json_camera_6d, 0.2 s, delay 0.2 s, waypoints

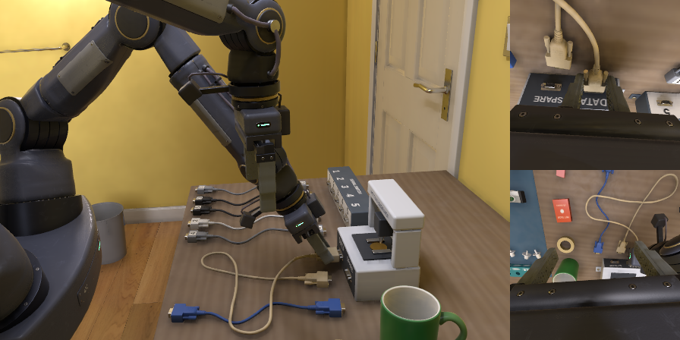R 6 23 662, 5 93 36, -17 -34 92, 110. L 135 157 879, 55 78 32, -2 -37 93, 31. Camera 1304, -5 -93 -36
{"right": {"position": [0.006, 0.023, 0.662], "rotation": [-0.983, 0.109, -0.145, -0.175, -0.343, 0.923], "gripper": 0.110}, "left": {"position": [0.135, 0.157, 0.879], "rotation": [-0.838, 0.515, 0.183, -0.021, -0.365, 0.931], "gripper": 0.031}}

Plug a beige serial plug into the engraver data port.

{"right": {"position": [0.007, 0.024, 0.663], "rotation": [-0.983, 0.109, -0.145, -0.175, -0.343, 0.923], "gripper": 0.110}, "left": {"position": [0.140, 0.156, 0.879], "rotation": [-0.832, 0.522, 0.185, -0.020, -0.362, 0.932], "gripper": 0.000}}
